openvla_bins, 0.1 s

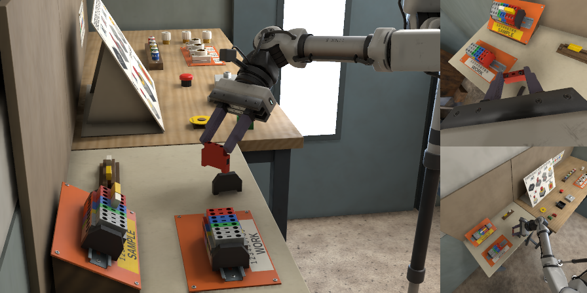R -4 -9 1153, -48 81 -33, -79 -24 56, 43. Base. Camera 539, 1 -93 -38

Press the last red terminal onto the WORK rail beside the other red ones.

127 133 120 128 107 120 75 128 128 128
